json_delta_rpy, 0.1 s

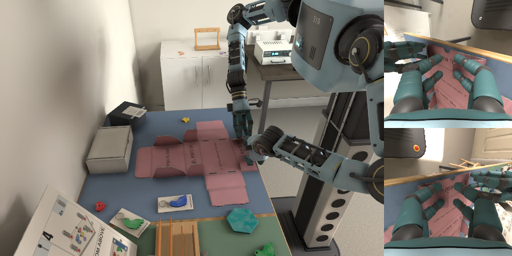R 267 -51 50, -4 67 -74, -3 74 67, 20, tips 18 -18 131, 19 18 131, -19 18 131, -19 -15 131. L 265 55 51, 2 -67 -74, -3 74 -67, 20, tips 19 18 132, 19 -18 131, -19 -18 131, -19 19 132. Base. Camera 507 770 690, -4 -81 -59, -100 6 -2

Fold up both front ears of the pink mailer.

{"right": {"position": {"x": -0.1, "y": 1.2, "z": -4.0}, "grip": 0.19}, "left": {"position": {"x": -0.1, "y": -1.3, "z": -3.9}, "rotation": {"roll": 0.2, "pitch": 0.0, "yaw": 0.0}}}
